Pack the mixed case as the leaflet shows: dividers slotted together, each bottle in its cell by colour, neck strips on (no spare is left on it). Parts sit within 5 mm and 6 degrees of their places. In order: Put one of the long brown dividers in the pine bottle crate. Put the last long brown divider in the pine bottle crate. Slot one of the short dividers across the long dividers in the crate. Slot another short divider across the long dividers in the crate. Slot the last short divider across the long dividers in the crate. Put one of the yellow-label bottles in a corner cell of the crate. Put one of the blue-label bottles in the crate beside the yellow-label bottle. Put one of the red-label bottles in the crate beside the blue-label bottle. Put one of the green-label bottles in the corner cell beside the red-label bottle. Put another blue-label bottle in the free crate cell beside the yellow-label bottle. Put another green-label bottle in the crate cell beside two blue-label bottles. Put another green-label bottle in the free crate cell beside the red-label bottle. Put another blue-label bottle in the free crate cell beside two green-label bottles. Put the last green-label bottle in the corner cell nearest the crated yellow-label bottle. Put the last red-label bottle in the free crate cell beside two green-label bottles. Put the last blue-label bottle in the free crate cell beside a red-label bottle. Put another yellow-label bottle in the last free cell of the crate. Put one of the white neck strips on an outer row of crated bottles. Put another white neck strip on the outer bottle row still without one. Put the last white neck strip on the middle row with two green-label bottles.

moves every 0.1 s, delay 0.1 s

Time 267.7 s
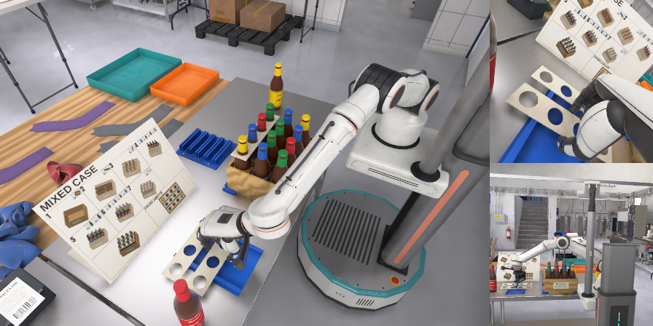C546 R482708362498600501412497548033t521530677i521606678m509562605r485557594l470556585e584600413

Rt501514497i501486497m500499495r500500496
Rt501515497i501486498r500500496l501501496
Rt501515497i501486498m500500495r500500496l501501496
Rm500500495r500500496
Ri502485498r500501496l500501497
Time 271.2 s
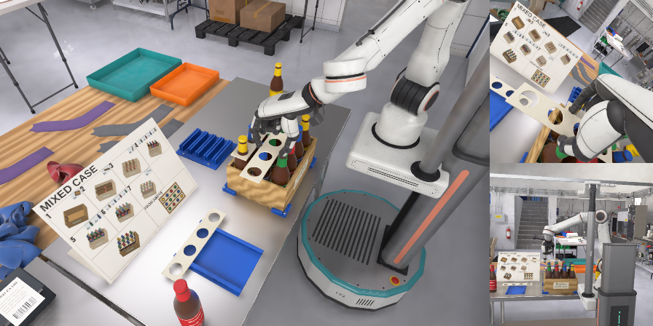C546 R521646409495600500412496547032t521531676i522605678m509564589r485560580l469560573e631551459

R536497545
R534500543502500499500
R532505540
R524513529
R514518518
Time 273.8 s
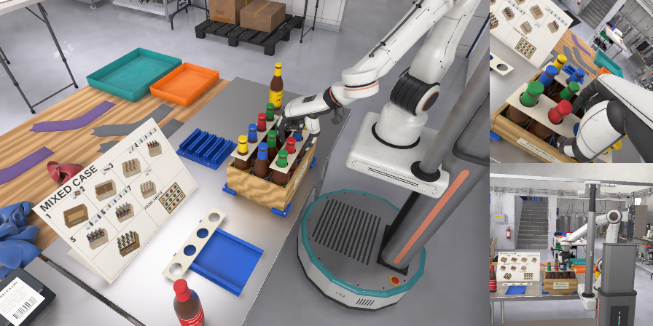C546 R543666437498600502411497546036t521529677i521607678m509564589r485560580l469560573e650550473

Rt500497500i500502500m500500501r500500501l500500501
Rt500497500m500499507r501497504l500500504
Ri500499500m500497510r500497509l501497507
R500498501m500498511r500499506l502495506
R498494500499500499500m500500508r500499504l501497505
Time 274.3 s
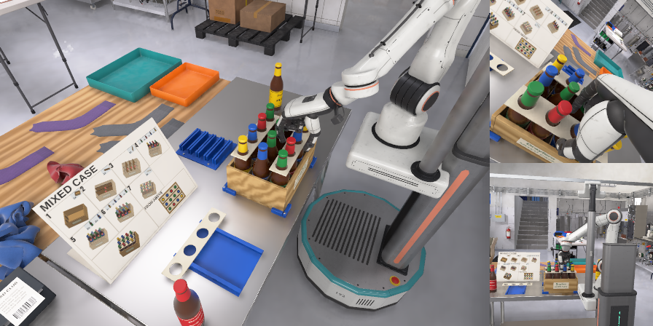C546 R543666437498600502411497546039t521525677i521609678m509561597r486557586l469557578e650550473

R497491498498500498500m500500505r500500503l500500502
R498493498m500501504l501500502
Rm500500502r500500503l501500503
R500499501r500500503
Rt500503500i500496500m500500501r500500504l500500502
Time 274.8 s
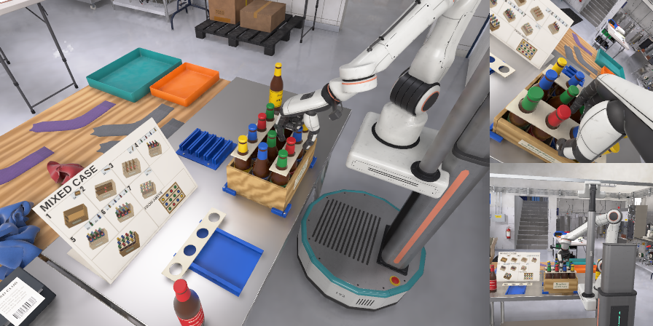C546 R542663436500600500411500546039t521525677i521609678m509562605r486557591l470555583e651550473

Rt500509500i500491500
Rt500513500i500487500
Rt500512500i500487500
Rt500510500i500488500
Rt500504500i500493500
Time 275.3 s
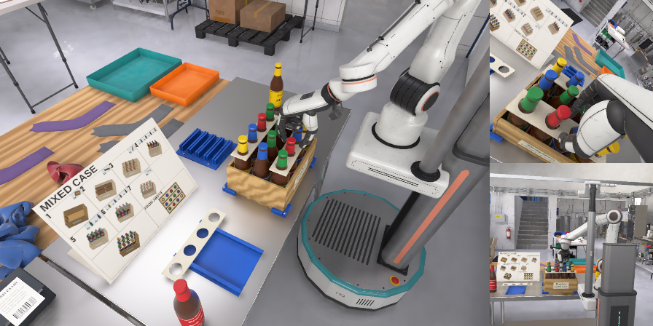C546 R542663436500600500411499546019t521538677i522594679m509561605r486557594l469555584e651550473

Rt500503500
Rt500499500i500498499
Rt500503499i500494498m500500499r500500499l501500499
R501502501t500502500i500499500m500501500r500500499l501500500
R501506501t500502500i500498500
R500507501t501506499i501495499m500500497r500500497l500501498
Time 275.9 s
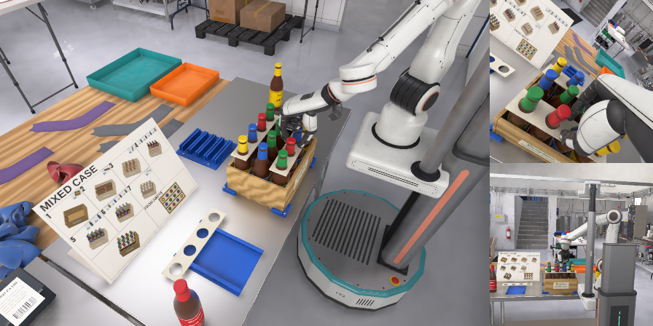C546 R542664436500600500411499546010t521543676i522587678m509562605r486557593l470555584e650550473

R500506501t500501500i500502500m500499500r500500501l500500501
Rm500500501r500500501
R501501501
Rt499498501i499503501
Ri499503501
Rr500500501
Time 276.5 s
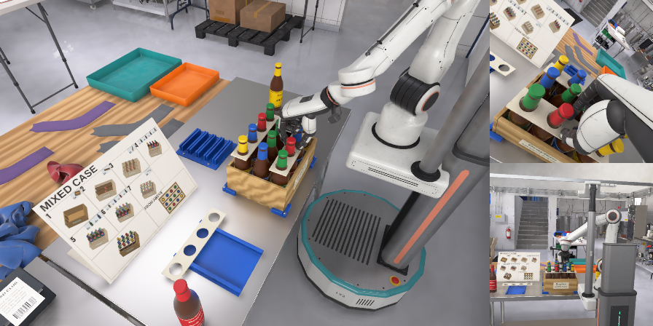C546 R542666436499600500411499546009t522545676i522588678m509562606r486557593l470555585e649550472

hold
R501499501
R501488501t500499500r499500501
R501474501t500498500i499502500
R500460501t500493500i499506500
R499452500t500488500i500512500
R494455496t500484500i500516500
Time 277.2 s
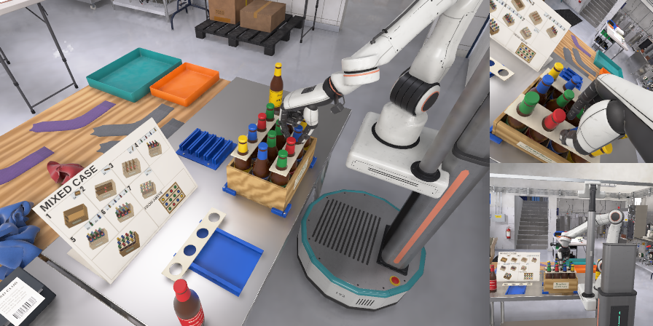C546 R542656436499600500411499546014t521542677i521592679m509562606r485557594l470555585e654551475

R487462490t500485500i500515500r501500500
R478478481
R469491474
R465505471
R464513470500500501500
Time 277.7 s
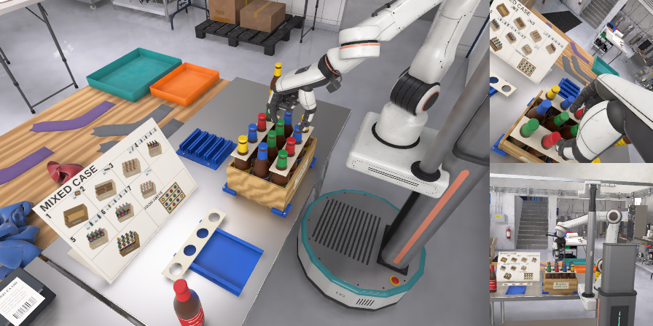C546 R534639430499600500411499546042t521523677i521610679m509562606r486557594l470555585e648550471

R464519470
R465522471
R466525471
R466526471
R467526473499501502500
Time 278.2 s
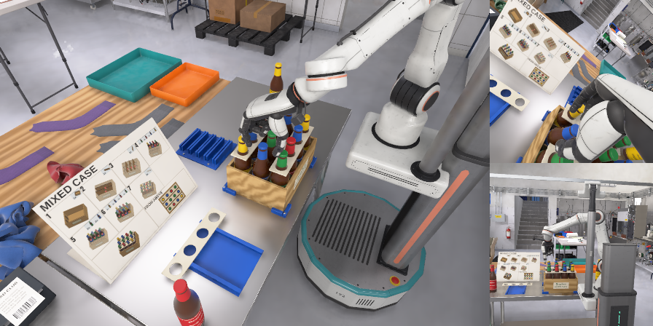C546 R512650411500600501412500547043t521523677i521610679m509562606r486557594l470555585e624552455

R467527473
R468527472
R468527472
R467528472500500502500
R467528472
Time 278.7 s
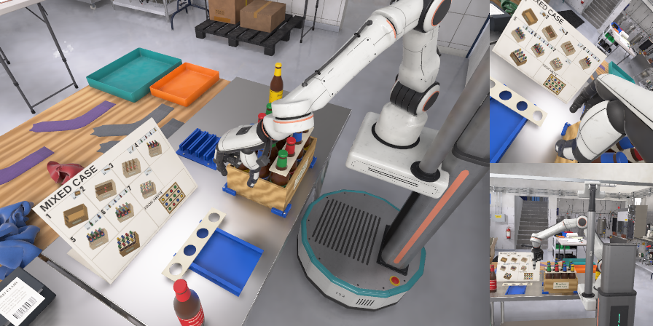C546 R494665396500600501412499548043t521523677i521610679m509562606r486557594l470555585e604563440

R468528472
R468528473
R469529474
R470531475
R472534477
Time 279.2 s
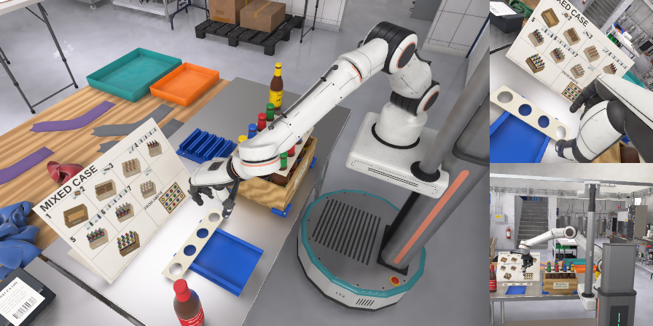C546 R476680380500600502412499548043t521523677i521610679m509562606r486557594l470555585e586584426

R476537480499500503500
R484534486
R492526493499500502500
R497513498
R500503500
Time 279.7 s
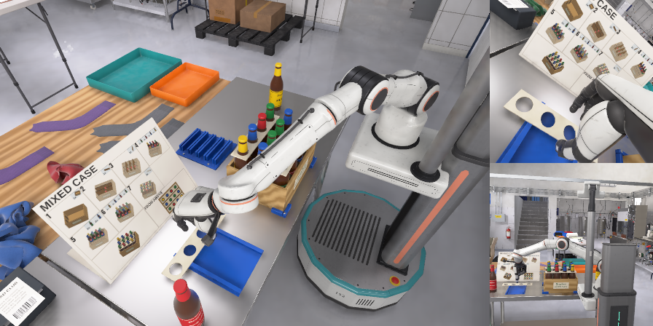C546 R465699371499600502412498548043t521523677i521610679m509562606r486557594l470555585e576606418

hold
hold
hold
R501501501
R500506501
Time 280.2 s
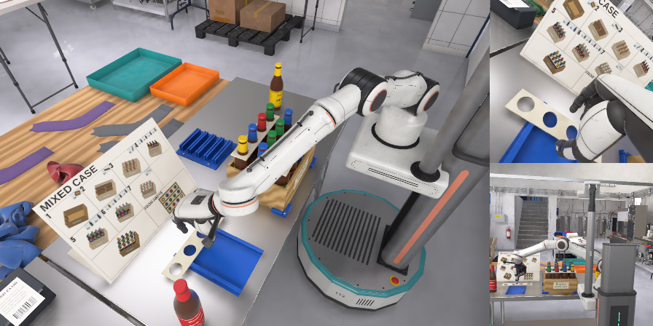C546 R465700371498600502412497548043t521523677i521610679m509562606r486557594l470555585e576606418

R499512501500500501500
R499513501
R500510501
R501508501
R501508500
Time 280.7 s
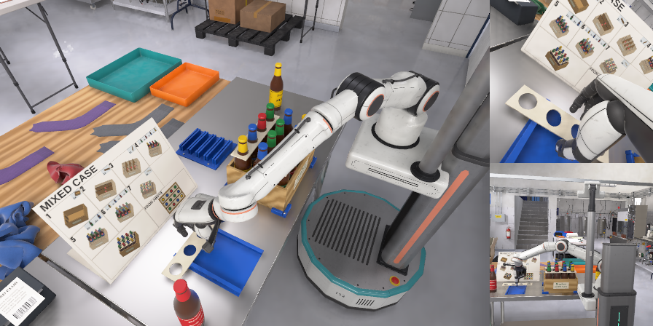C546 R464706371497600502412497548043t521523677i521610679m509562606r486557594l470555585e575609417

R501504500
hold
hold
hold
Rt500507500i500493500
hold
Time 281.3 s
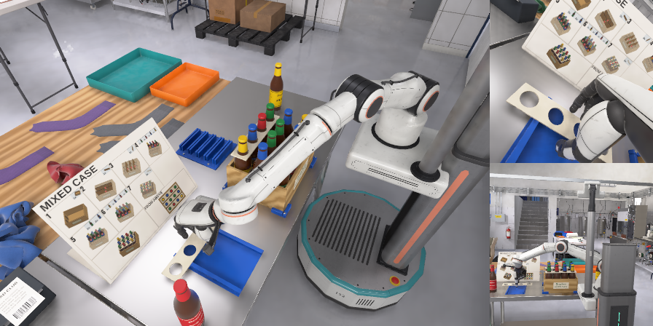C546 R464708371497600502412497548043t521523677i521610679m509562606r486557594l470555585e575610417

Rt500507500i500493500
Rt500501499i500497499
Rt501506499i501492499m500500499r500500498l500500499
Rt501512498i501487498m500499495r500500496l501500496
Rt502517497i502484497r500500496
Rt501517497m500500495r500500496l501501496
Ri502484497m500500495r500500496l501501496
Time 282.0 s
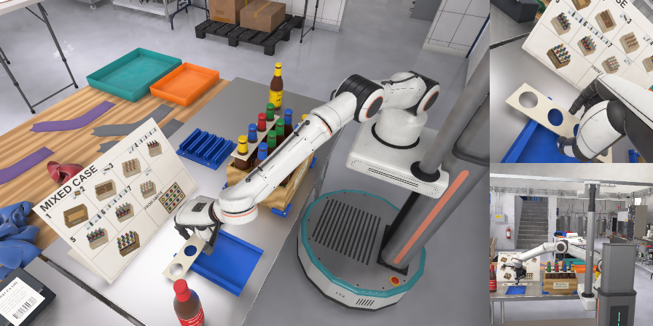C546 R464708371497600502412497548033t521528677i521603678m509562603r486557591l470555583e575610417

Rr499500496
Rm500500496r499501496l500501497
Rm500500496r500501496l500501497
hold
R501496501m500500496r500501496l500501497
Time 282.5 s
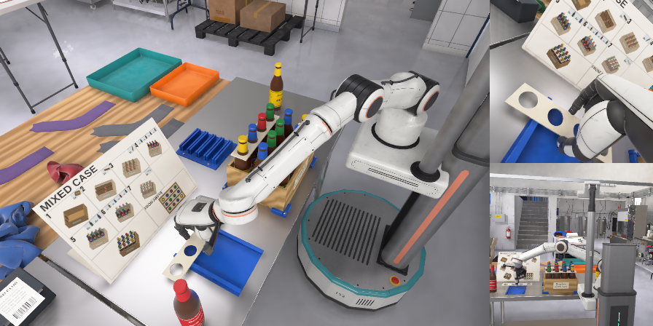C546 R464708371497600502412497548032t521529677i522602678m509562595r486557585l470557577e575610417

R501489501
R501477501m500501497r499501497l500501498
R502464500
R502460500m500502498r499502499l500501499
R502463501
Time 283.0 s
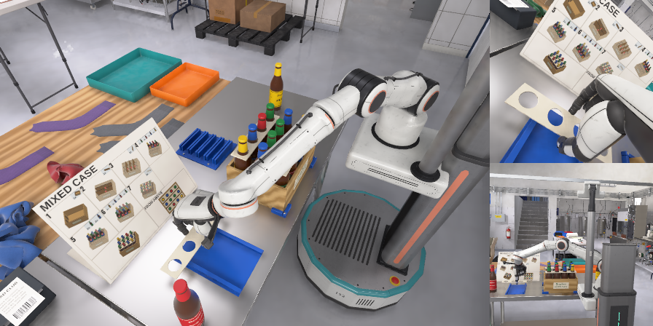C546 R464699371497600501412497548033t521529677i522602678m509563590r486558580l469559573e576605418

R501475501
R501489501r500502499
R501498501
hold
hold
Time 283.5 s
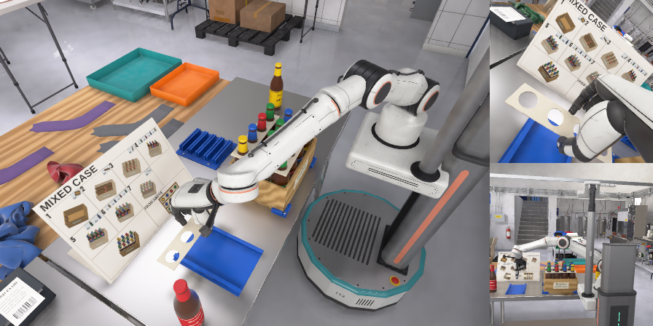C546 R464688371497600502412497548033t521529677i522602678m509564589r486561580l469559573e578601419

R502485501
R503471502
R505458504
R507453507
R510451512
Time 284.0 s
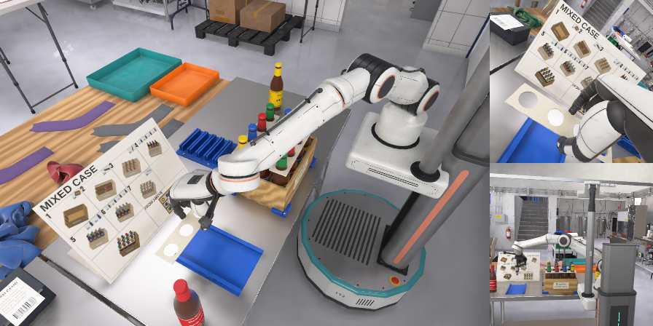C546 R464680371497600501412497548033t521529677i522602678m509564589r486561579l469559573e580596421

R515454517
R520458522
R523461527
R527468531
R530475534
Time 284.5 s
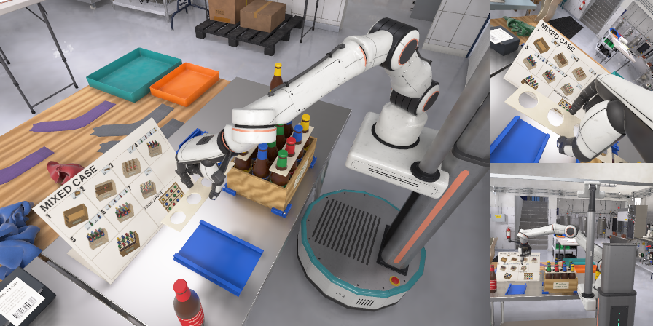C546 R473653381496600501412496548033t521529677i522602678m509564589r486561579l469559572e590577430

R532482536
R534488538501501499500
R534493539
R534497539
R534500539
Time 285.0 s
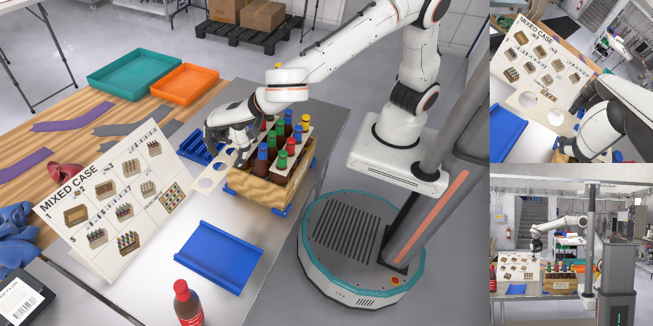C546 R490645401496600501412496548033t521529677i522602678m509564589r486561579l469559572e608560445

R535501540
R535501540
R534501539
R534502539
R534502539
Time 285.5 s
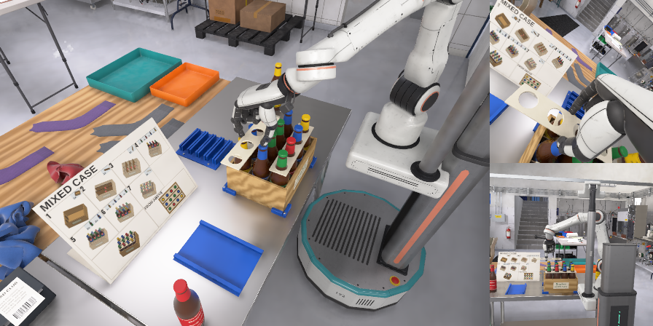C546 R509645423496600501412496548033t521529677i522602678m509564589r486561579l469559572e628551460

R534503539501500499500
R532504537
R525508529
R517511520
R509508510
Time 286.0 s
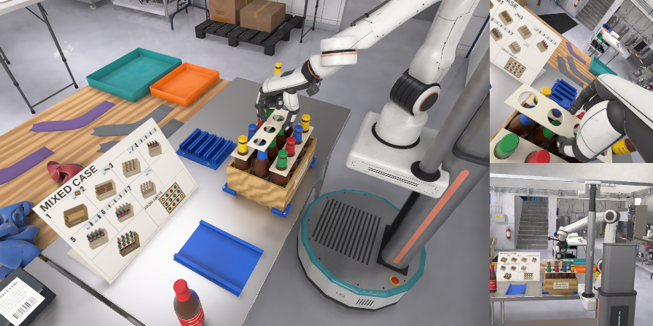C546 R526648442496600501412496548033t521529677i522602678m509564589r486561579l469559572e648550470

hold
hold
R500500501501500499500
hold
hold
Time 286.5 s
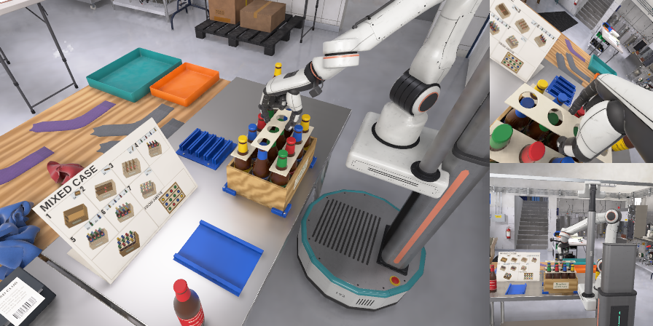C546 R528651445497600502412497548033t521529677i522602678m509564589r486561579l469559572e649550471

R500503502
R499507502
R499512502
R500516502
R501520501500500500500
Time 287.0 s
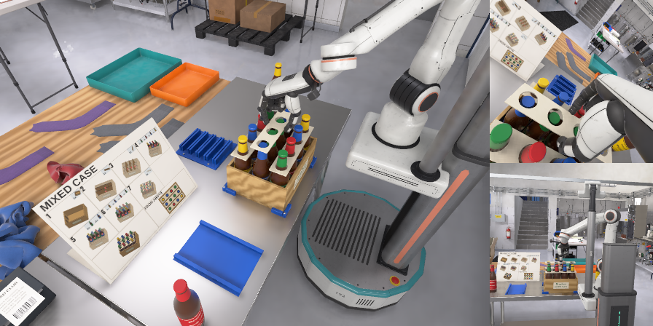C546 R528654445498600502412497548033t521529677i522602678m509564589r486561579l469559572e647550470

R501520501
R501518501
R501513501
R501506500
hold
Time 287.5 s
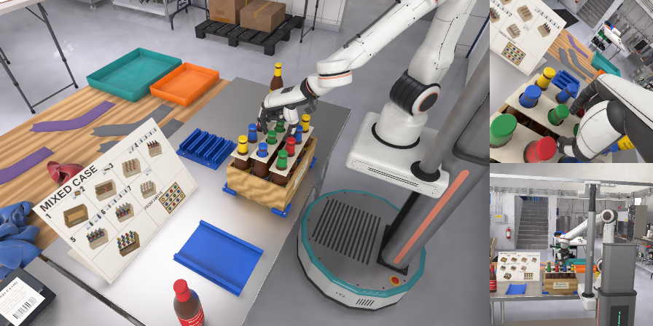C546 R528664445498600503412497548033t521529677i522602678m509564589r486561579l469559572e642550468

hold
hold
Rt501508499i500492499
Rt501500500i500499500
Rt500499500i500501500
Rt500498500i501501500
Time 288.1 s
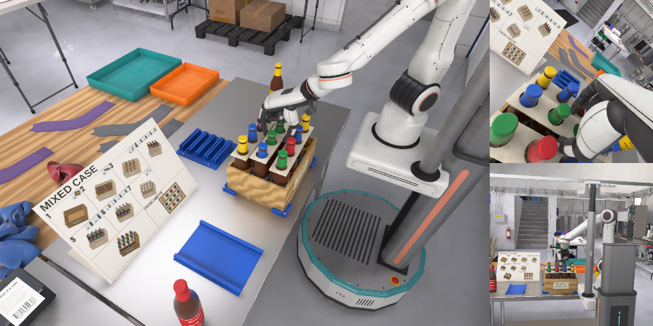C546 R528664445498600503412497548034t521529677i521603678m509564589r486561579l469559572e642550468

Rt499498500i500502500
Rt499498500i500503500
Rt500497500i500504500
Rt500498500m500498506r500498505l501498503
Rm500499508l500498504
